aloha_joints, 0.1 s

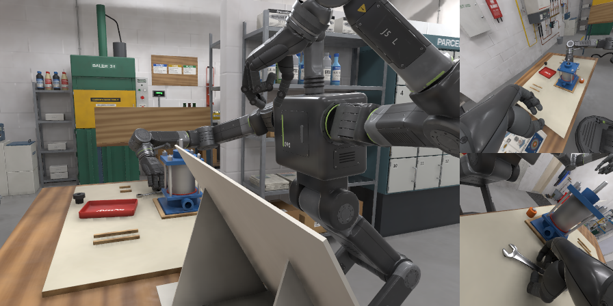R joints 66 48 -58 75 112 -91 -86, 477 -252 9, -3 10 -99, -32 94 11, 11, tips 17 28 106, 18 66 108, 6 43 75, -10 40 66, -22 39 59. L joints 109 78 -60 98 125 -95 8, 360 331 343, -22 -31 -93, -82 58 0, 14, tips 15 -32 125, 24 -62 125, 6 -61 125, -10 -40 66, -21 -39 59. Torso joints 246. Base. Camera 660 886 343, -36 -92 -16, -93 37 1
[1.900, 1.357, -1.055, 1.712, 2.180, -1.664, 0.139, 0.15, 0.015, -0.032, 0.125, 0.024, -0.062, 0.125, 0.006, -0.061, 0.125, -0.010, -0.040, 0.066, -0.021, -0.039, 0.059, 1.147, 0.841, -1.015, 1.312, 1.961, -1.593, -1.503, 0.12, 0.017, 0.028, 0.106, 0.018, 0.066, 0.108, 0.006, 0.043, 0.075, -0.010, 0.040, 0.066, -0.022, 0.039, 0.059, 0.246, 0.000, 0.000, 0.000]

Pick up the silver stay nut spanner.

[1.899, 1.356, -1.055, 1.711, 2.179, -1.664, 0.138, 0.15, 0.015, -0.032, 0.125, 0.024, -0.062, 0.125, 0.006, -0.062, 0.125, -0.010, -0.040, 0.066, -0.021, -0.039, 0.059, 1.139, 0.840, -1.017, 1.310, 1.957, -1.587, -1.510, 0.12, 0.017, 0.028, 0.105, 0.018, 0.066, 0.107, 0.007, 0.043, 0.074, -0.010, 0.040, 0.066, -0.021, 0.039, 0.059, 0.246, 0.000, 0.000, 0.000]
